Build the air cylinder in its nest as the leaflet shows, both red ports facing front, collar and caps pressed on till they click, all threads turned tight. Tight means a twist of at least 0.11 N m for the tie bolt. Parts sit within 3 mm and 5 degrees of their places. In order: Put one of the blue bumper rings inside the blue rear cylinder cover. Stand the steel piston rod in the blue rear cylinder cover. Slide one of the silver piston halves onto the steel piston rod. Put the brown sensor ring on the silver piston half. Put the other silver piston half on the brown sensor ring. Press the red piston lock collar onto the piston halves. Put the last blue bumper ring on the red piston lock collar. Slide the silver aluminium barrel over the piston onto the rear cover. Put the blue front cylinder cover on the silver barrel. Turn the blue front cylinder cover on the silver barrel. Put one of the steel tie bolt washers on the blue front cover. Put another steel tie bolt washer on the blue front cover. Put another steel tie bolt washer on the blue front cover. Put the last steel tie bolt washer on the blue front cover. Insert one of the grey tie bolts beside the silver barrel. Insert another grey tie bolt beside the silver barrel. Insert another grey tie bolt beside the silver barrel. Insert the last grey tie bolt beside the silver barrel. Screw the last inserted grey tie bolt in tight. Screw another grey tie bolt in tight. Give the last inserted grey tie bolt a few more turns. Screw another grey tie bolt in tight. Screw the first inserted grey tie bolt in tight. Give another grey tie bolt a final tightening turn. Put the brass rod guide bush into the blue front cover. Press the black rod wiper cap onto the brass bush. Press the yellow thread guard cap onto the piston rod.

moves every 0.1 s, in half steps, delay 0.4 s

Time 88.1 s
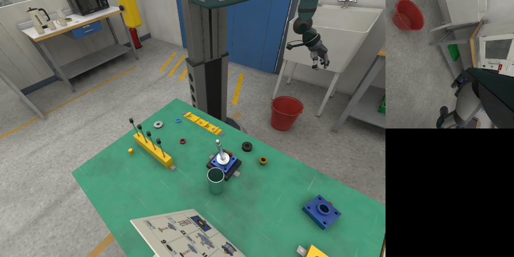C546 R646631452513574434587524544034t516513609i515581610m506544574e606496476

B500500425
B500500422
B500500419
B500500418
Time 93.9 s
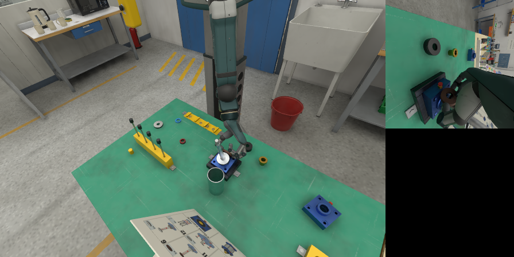C546 R519649350447574458579524443025t516519607i517572608m506544574e519522426

Rm500500497
R500500502m500500497
R504494504t500504499m500500497
R506486508
R508474514m500500497
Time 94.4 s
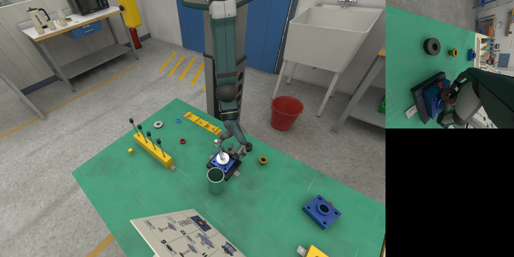C546 R519649350447574458579524443023t517520606i517573607m506544570e519522426

R508462520500500498500
R506444524502502496500i500495499m500500497
R500426524504506494500
R492408516510516488500
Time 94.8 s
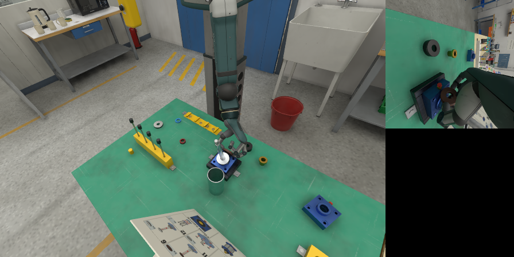C546 R520648351448574458579524444023t517520606i517573607m506544567e520520425

R484398510514524484500
R480396508514528482500
R480400506514530480500
R480416506514532480500
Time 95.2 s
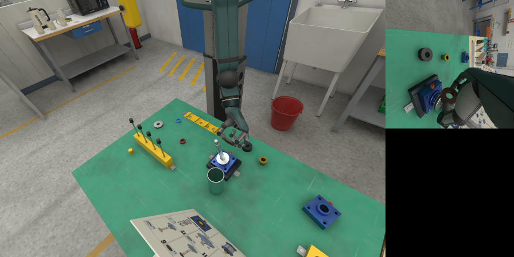C546 R521636356449576460578523442023t517521606i517573607m506544564e521506426

R480432506512532480500
R480454504510532482500
R480470504508532482500t500503499i501496499m500501500
R482486506506532482500t500502500i500498500m500501501
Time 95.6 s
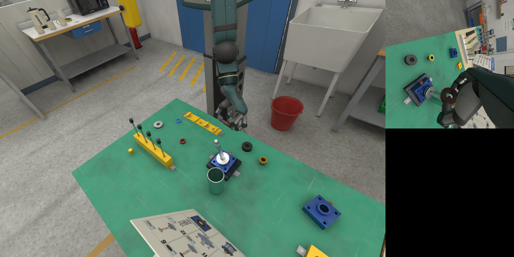C546 R518615358453585477569519430023t517521606i517573607m506544563e518485430

R484494506506534482500t500501500m500500502
R484502506504534482500m500499503
R482506506504534482500m500499503
R484510506502532484500
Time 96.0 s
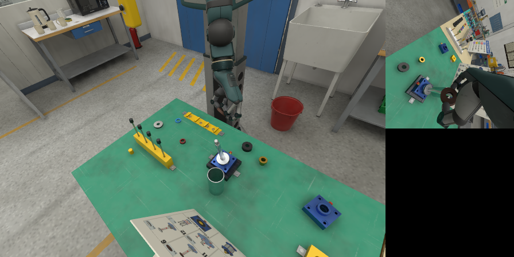C546 R515605360461592493555517418023t517521606i517573607m506544563e515476434

R484512506500532484500
R484512508500534484500
R484510508498534484500
R484510508498532484500
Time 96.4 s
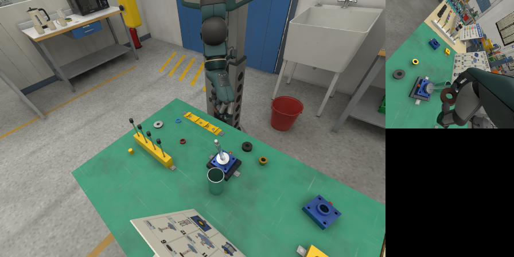C546 R512604362474596505535514407023t517520607i516573608m506544566e512476434

R484512510496532484500
R484512510496534484500
R484512510494534482500
R484514510494532484500
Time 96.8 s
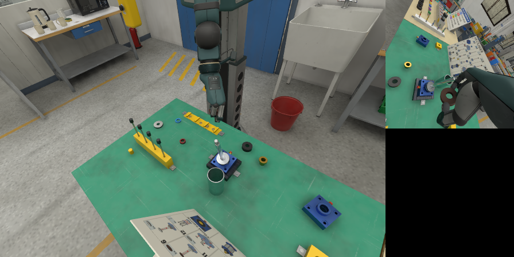C546 R509607363490599510510511401023t517520607i516573608m506544567e510477433

R484516510492532484500
R482518510490532484500
R482524512490532484500
R482538514488532484500
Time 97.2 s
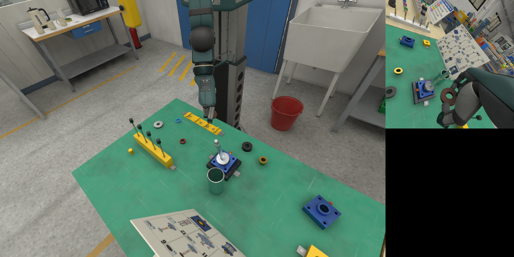C546 R507610365506600508486509401023t517520607i516573608m506544567e507478433

R482552514486530484500
R484576514486528484500
R484594512486524486500
R484606512486522488500
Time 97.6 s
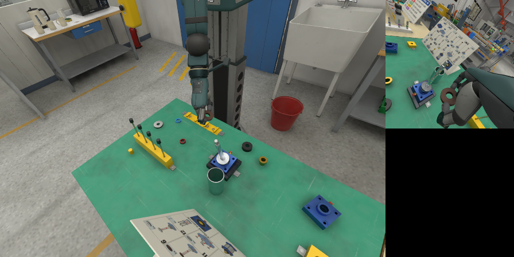C546 R504613367518598500467506406023t517520607i516573608m506544567e504481432

R484608510486520488500t500502499i501497499m500500501
R486606510486518490500t500503499i501496498m500501500
R488602512488516490500m500500499
R490580510490512494500t499504499i500495498m500500498
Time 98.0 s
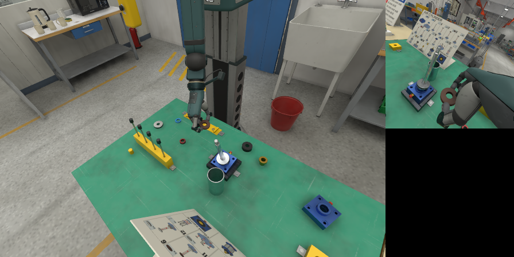C546 R501627369529595486448504415023t517520607i516573608m506544567e501496428

R490556506492508496500m500500497
R492528504t500504499
R496510502498502500500m500501498
R498500500i501496499
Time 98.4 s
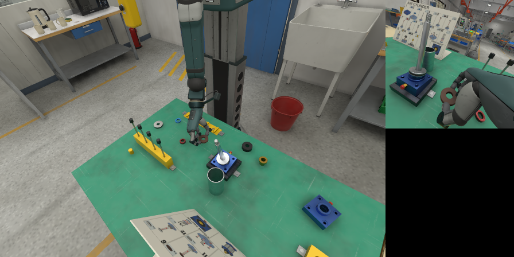C546 R499649370534590473436501423023t517520607i517573607m506544567e499520426

Rt500502500i500498500
Rm500499502
Rm500499503
R500502500t500502499m500499503
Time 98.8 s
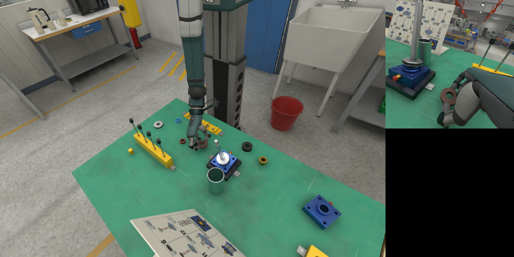C546 R497660371536588468433500426023t516520607i517572607m506544564e498528427

R500510500
R498516500
R498516500
R498514502
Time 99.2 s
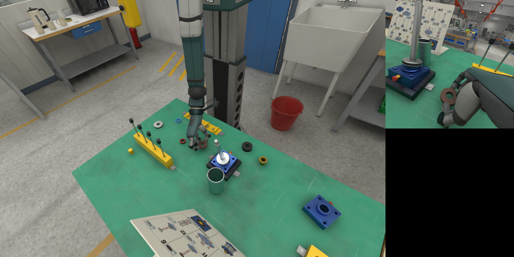C546 R497660371536588467432500426023t516520607i516573608m506544565e498528427

R498514502
R498510500
R500506500
hold
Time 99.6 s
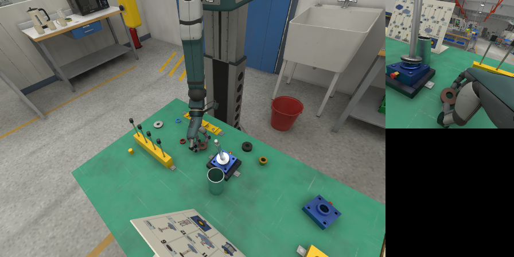C546 R497662371536588467432500426023t516520607i516573608m506544567e498531428

hold
Rt500501499m500500501
Rt500501500i500499500
Rt500499500i500501500m500500499
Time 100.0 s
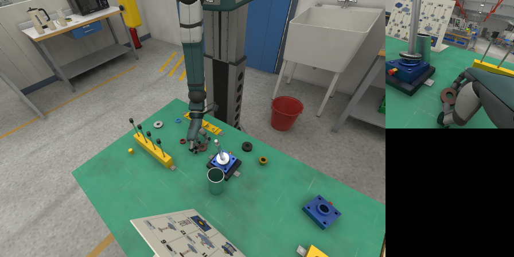C546 R497665371535588467432500426023t516520607i516573608m506544567e498534428

Rt499497500i499503500m500500499
Rt497495501i499505500
Rt499493503i499508503m500500504
Rt499493504i499507503m500500505
R500502502t500493503i500503502m500500506
R502504502t499494503i499502502m500500504
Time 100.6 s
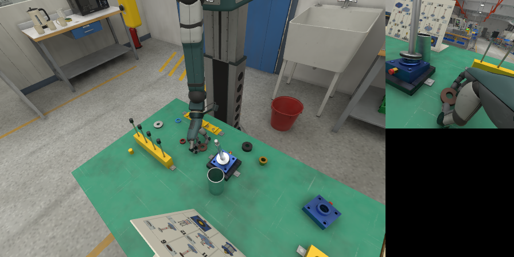C546 R497665371535588467432500426025t516519607i516574608m506544567e498534428

Rt499494502i499501501
hold
Rm500500501
hold
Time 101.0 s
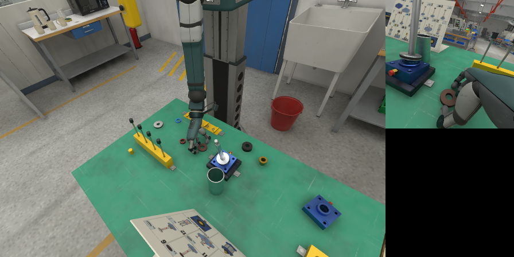C546 R497664371535588467432500426032t515515609i516580610m506544571e498533428

R500504502i500501500
R500488502
R502470502502498502500
R506454502504492506500t500501499i500499499
R510452506510486510500t500504499
R512464510512480514500i500499500
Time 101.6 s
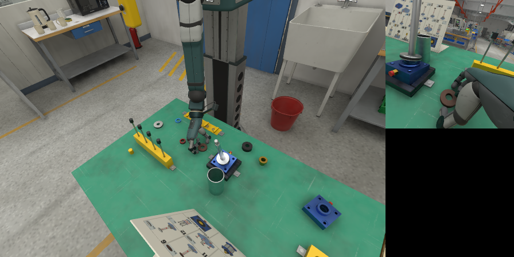C546 R497664371536588467432500426035t516512610i515581611m506544574e498533428

R516478510514476518500t500503499
R518484508514474518500
R518484508512474518500
R518484510510472518500
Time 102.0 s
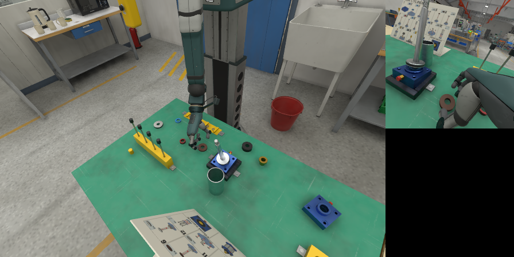C546 R498656372533590473437500423036t515511610i515580610m506544574e499523427

R516484510510472518500
R516486508508474516500
R516488508506476516500
R512492508504480512500
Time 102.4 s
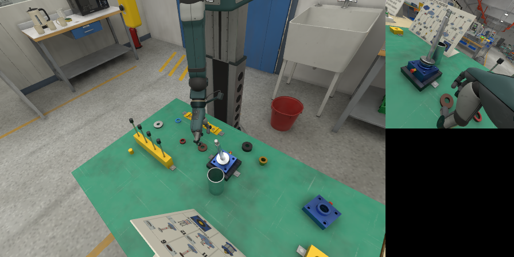C546 R500652374526595485450500413033t515514609i515580610m506544574e501516426

R508492504504486508500
hold
R502498500
R502500500500500500500
